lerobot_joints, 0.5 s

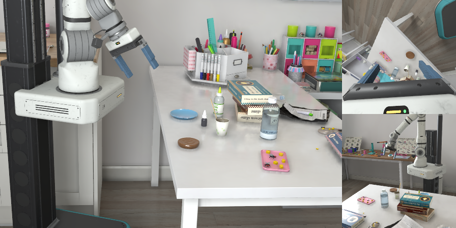R joints 50 -7 142 48 43 26, 354 -173 301, 51 18 -84, -82 40 -42, 110. Torso joints 489. Base. Camera 827 -1571 662, -24 91 -32, 96 27 4
{"j1.pos": 49.9, "j2.pos": -7.1, "j3.pos": 141.7, "j4.pos": 47.8, "j5.pos": 43.3, "j6.pos": 25.8, "grip.pos": 100, "t1.pos": 489.2, "forward.pos": 0.0, "left.pos": 0.0, "turn_left.pos": 0.0}

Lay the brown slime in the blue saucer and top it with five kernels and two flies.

{"j1.pos": 28.6, "j2.pos": -9.2, "j3.pos": 138.2, "j4.pos": 26.9, "j5.pos": 39.1, "j6.pos": 13.8, "grip.pos": 100, "t1.pos": 489.2, "forward.pos": 0.1, "left.pos": 0.0, "turn_left.pos": 0.0}
